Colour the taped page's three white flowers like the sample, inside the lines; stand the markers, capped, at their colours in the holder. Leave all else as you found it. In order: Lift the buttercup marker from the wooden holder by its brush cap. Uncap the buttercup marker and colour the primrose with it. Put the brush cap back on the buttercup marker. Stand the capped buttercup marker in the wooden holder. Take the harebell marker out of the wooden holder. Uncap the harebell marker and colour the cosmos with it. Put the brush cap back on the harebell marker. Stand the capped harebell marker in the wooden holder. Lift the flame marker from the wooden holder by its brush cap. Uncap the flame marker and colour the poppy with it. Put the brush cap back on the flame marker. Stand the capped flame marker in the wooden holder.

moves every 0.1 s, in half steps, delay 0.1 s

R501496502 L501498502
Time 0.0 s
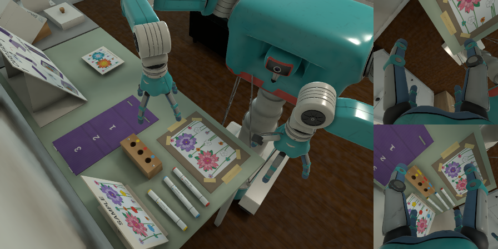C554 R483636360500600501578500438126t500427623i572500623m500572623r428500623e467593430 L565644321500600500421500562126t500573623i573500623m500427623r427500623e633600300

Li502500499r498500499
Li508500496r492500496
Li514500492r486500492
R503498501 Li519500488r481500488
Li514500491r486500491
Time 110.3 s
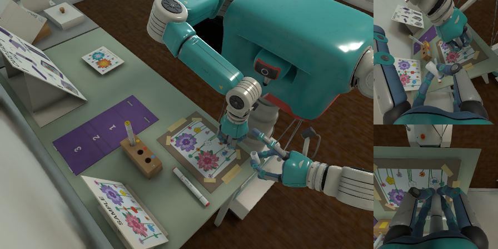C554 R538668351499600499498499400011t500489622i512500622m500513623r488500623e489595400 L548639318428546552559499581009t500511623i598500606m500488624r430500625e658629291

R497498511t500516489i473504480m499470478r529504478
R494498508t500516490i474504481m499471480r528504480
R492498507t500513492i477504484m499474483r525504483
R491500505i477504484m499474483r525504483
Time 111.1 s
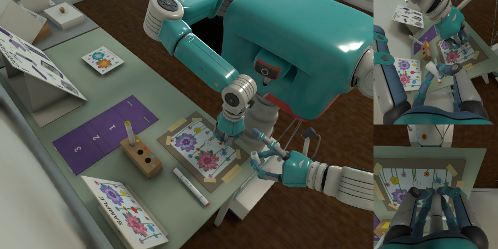C554 R535668353500600500498500400011t500489622i512500622m500513623r489500623e486595402 L548639318428546552559499581009t500511623i598500606m500488624r430500625e658629291

R498498492t500518488i471504477m499468476r530504476
R501498491t500514491i475504482m499473481r526505482
R505498490t500513492i477504484m499474483r524505484
R505498490i477504484m499474483r524505484
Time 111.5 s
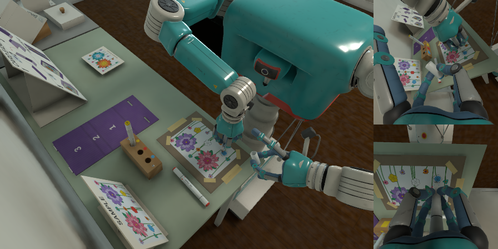C554 R535668350499600500498500400011t500489622i512500622m500513623r489500623e487596401 L548639318428546552559499581009t500511623i598500606m500488624r430500625e658629291

R502498493t500515491i474504482m499471480r527504481
Rt500514491i475504482m499472480r526505481
R502500499t500513492i476504484m499474483r524505484
Ri476504484m499474483r524505484
Rt500514491i475504482m499473481r526505482
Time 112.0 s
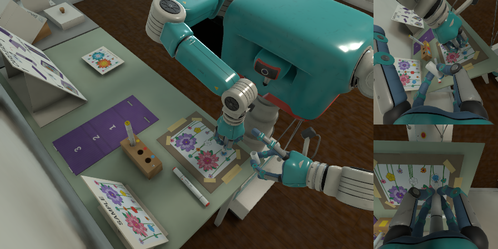C554 R535668349499600500498500400011t500489622i512500622m500513623r489500623e488596401 L548639318428546552559499581009t500511623i598500606m500488624r430500625e658629291

Rt500517489i471504478m499469476r530504477
R503498501t500519487i469504475m499466473r532504474
R506498500i469504475m499466473r532504474
R508498499t500517489i471504478m499468476r530504477
R507498502t500512493i477505484m499475484r524505484
R507498502i477505484m499474483r524505484
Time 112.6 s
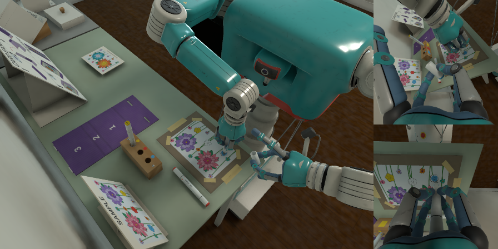C554 R536668349499600500498500400011t500489622i512500622m500513623r489500623e489596400 L548639318428546552559499581009t500511623i598500606m500488624r430500625e658629291

R509498501i476505484m499474483r524505484
R509500501i476505484m499474482r524505483
R507500502i476505484m499474482r524505483
R506498504t500514492i475505483m499472481r526505482
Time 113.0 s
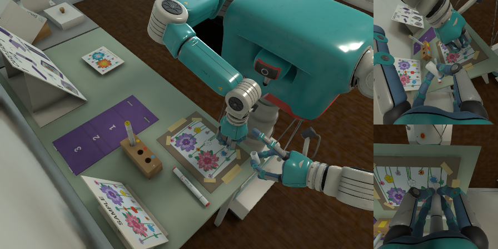C554 R538668349499600500498500400011t500489622i512500622m500513623r488500623e489596400 L548639318428546552559499581009t500511623i598500606m500488624r430500625e658629291

R506498506t500516490i473504480m499470478r529505479
R503498510i473504481m499470479r528505480
R501498508t500513492i477505484m499474482r524505483
R501498508i476505484m499474483r524505484
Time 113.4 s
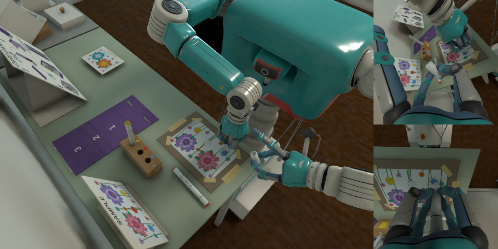C554 R538668351499600500498500400011t500489622i512500622m500513623r489500623e489596400 L548639318428546552559499581009t500511623i598500606m500488624r430500625e658629291

R502500508i476505484m499473483r524505484
R502500508i476505484m499473482r524505483
R503500510i475505482m499472480r526505482
R501498508t500516490i472505479m499469477r529505479
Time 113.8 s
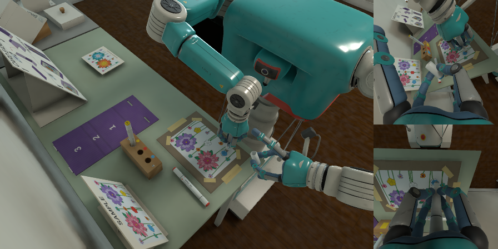C554 R539668352499600499498499400011t500489622i512500622m500513623r489500623e488595400 L548639318428546552559499581009t500511623i598500606m500488624r430500625e658629291

R498498507t500518488i470504476m499467474r531505476
R496500506i471504477m499468475r530505477
R493500504t500512493i476505484m499473482r524505484
R493498504t500513492i475505483m499472481r525505483
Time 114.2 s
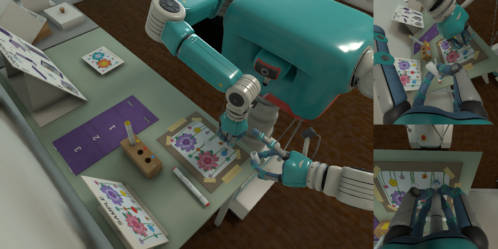C554 R538668353500600499498499400010t500489622i512500622m500513623r489500623e487595401 L548639318428546552559499581009t500511623i598500606m500488624r430500625e658629291

R494498506t500515490i472505479m499469477r528505479
R496498506i473505480m499470478r527505480
R495498504t500512493i476505484m499473482r524505484
R494498502i476505484m499473482r524505484
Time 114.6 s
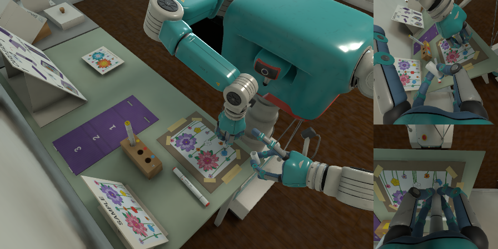C554 R536668354500600500498500400011t500489622i512500622m500513623r489500623e486595402 L548639318428546552559499581009t500511623i598500606m500488624r430500625e658629291

R493498498i476505484m499473482r524505484
R494500496i476505484m499473482r524505484
R496498495i476505484m499473482r524505484
R496498495t500515491i473505481m499470479r527505481
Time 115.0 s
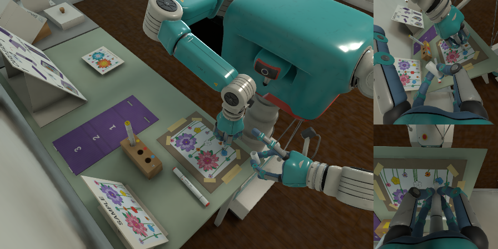C554 R535668353500600500498500400011t500489622i512500622m500513623r489500623e486595402 L548639318428546552559500581009t500511623i598500606m500488624r430500625e658629291

R495498497t500514492i474505482m499471480r526505482
R495498497i475505482m499472480r525505483
R496498495t500512493i476505484m499473482r524506484
R498498494i476505484m499473482r524506484
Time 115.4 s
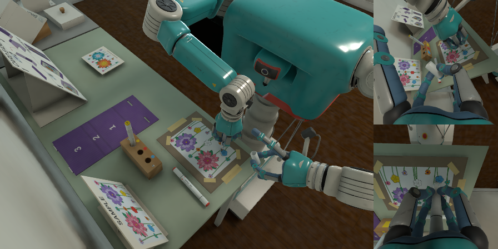C554 R534668352500600500498500400011t500489622i512500622m500513623r489500623e486596402 L548639318428546552559499581009t500511623i598500606m500488624r430500625e658629291

R502498493i476505483m499473481r524506484
R504500494i476505483m499473481r524506484
R507500496i476505483m499473481r524506484
R504498494t500515491i473505481m499470479r527505481
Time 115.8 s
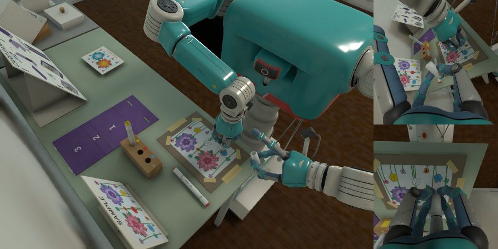C554 R534668351499600500498500400011t500489622i512500622m500513623r489500623e487596402 L548639318428546552559500581009t500511623i598500606m500488624r430500625e658629291

R504498492t500517489i471505478m499468476r530505478
R504498492t500516489i472505478m499469476r529505479
R504498494t500513492i475505482m499472480r525506483
R506498498i476505483m499472481r524506483
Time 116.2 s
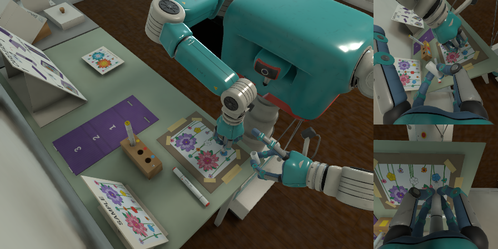C554 R535668349499600500498500400010t500489622i512500622m500513623r489500623e488596401 L548639318428546552559499581009t500511623i598500606m500488624r430500625e658629291

R508498499t500512493i476505484m499473482r524506484
Ri476505483m499473481r524506484
Ri476505483m499473481r524506484
Ri476505483m499473481r524506484
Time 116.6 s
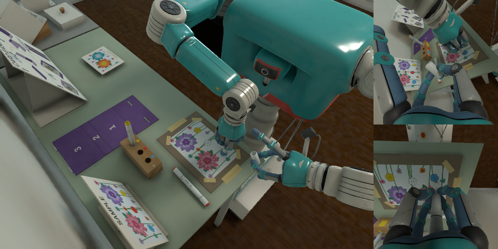C554 R536668349499600500498500400011t500489622i512500622m500513623r489500623e488596400 L548639318428546552559499581009t500511623i598500606m500488624r430500625e658629291

Ri476505483m499473481r524506484
R501496502i476505483m499473481r524506484
R501490502i476505483m499473481r524506484
R501482502i476505483m499473481r524506484
R502470506i476506483m499473481r524506484
R501464510i476506483m499473481r524506484
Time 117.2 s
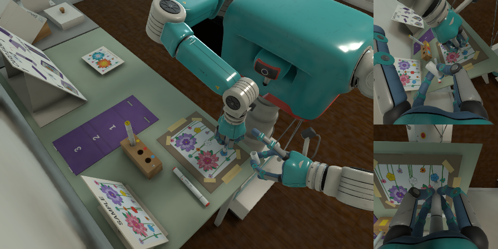C554 R536665350500600500498500400011t500489622i512500622m500513623r489500623e488595401 L548639318428546552559499581009t500511623i598500606m500488624r430500625e658629291

R501468508i476506483m499473481r524506484
R500478506i476506483m499473481r524506484
Ri476506483m499473481r524506484
Ri476506483m499473481r524506484
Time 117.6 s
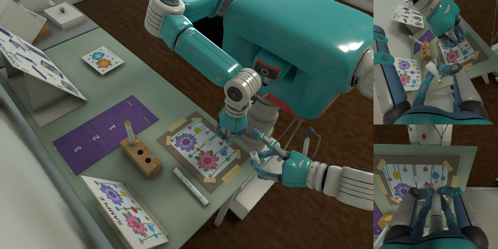C554 R536660351500600500498500400011t500489622i512500622m500513623r489500623e487592402 L548639318428546552559499581009t500511623i598500606m500488624r430500625e658629291

Ri476506483m499473481r524506484
Ri476506483m499473481r524506484
Ri476506483m499473481r524506484
Ri476506483m499473481r524506484
Ri476506483m499473481r524506484
Ri476506483m499472481r524506484
Ri476506483m499472481r524506484
Ri476506483m499472481r524506484
Ri476506483m499472481r524506484
Ri476506483m499472481r524506484
Ri476506483m499472481r524506485 Lr495500497
Ri476506483m499472481r523506485 Lr511500503
Ri476506483m499472481r524506484 Lr515500504
Ri476506483m499472481r524506484 Lr515500504
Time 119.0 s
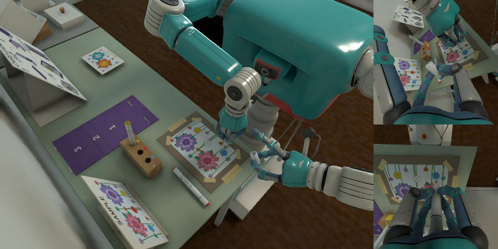C554 R536661351499600500498500400011t500489622i512500622m500513623r489500623e487592402 L548639318428546552559499581009t500511623i598500606m500488624r437500627e658629291

Ri476506483m499472481r524506484 Lr515500503
Ri476506483m499472481r524506484 Lr515500502
Ri476506483m499472481r524506484 Lr515500501
Ri476506483m499472481r524506484 Lr515500500
